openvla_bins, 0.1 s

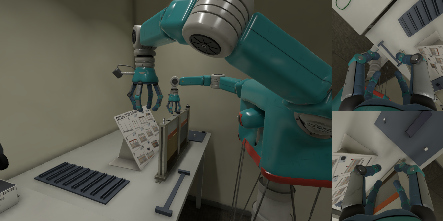R 53 8 1277, -3 98 19, 90 11 -42, 42, tips 0 -28 123, 28 0 123, 0 28 123, -28 0 123. L -69 -12 585, -3 98 19, -96 -8 27, 50, tips 0 32 123, 32 0 123, 0 -32 123, -32 0 123. Base. Camera 477, 3 -98 -19

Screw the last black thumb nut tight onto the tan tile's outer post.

133 132 139 128 114 125 85 128 128 128 128 128 128 128 128 128 128 128 128 128 128 128 128 128 128 101 128 128 128 128 128 128 128 128 128 128 128 128 128 128 128
